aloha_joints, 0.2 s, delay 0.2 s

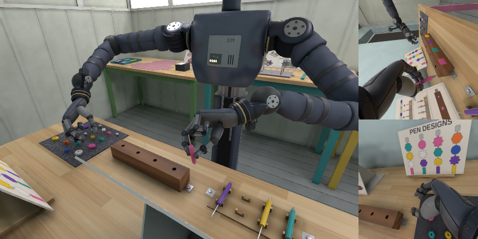R joints 59 80 -79 101 -70 22 -149, 540 -326 81, 9 74 -67, 97 -21 -10, 32, tips 15 23 124, 24 70 125, 6 70 125, -10 40 66, -21 39 60. L joints 38 45 -53 123 39 -36 -42, 527 53 119, 82 -16 -54, 10 99 -14, 6, tips 15 -36 124, 24 -57 125, 7 -58 125, -10 -43 56, -22 -41 51. Torso joints 709. Base. Camera 885 204 407, -79 -41 -46, -45 89 -3
[0.659, 0.792, -0.928, 2.150, 0.680, -0.630, -0.735, 0.06, 0.015, -0.036, 0.124, 0.024, -0.057, 0.125, 0.007, -0.058, 0.125, -0.010, -0.043, 0.056, -0.022, -0.041, 0.051, 1.025, 1.399, -1.372, 1.763, -1.216, 0.379, -2.609, 0.33, 0.015, 0.023, 0.124, 0.024, 0.070, 0.125, 0.006, 0.070, 0.125, -0.010, 0.040, 0.066, -0.021, 0.039, 0.060, 0.709, 0.000, 0.000, 0.000]

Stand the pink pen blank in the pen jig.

[0.490, 0.649, -0.884, 2.124, 0.328, -0.524, -0.739, 0.00, 0.016, -0.049, 0.120, 0.022, -0.049, 0.123, 0.006, -0.052, 0.122, -0.010, -0.043, 0.055, -0.021, -0.041, 0.051, 1.025, 1.399, -1.373, 1.763, -1.217, 0.378, -2.609, 0.33, 0.015, 0.023, 0.125, 0.024, 0.070, 0.125, 0.006, 0.070, 0.125, -0.010, 0.040, 0.066, -0.021, 0.039, 0.060, 0.709, 0.000, 0.000, 0.000]
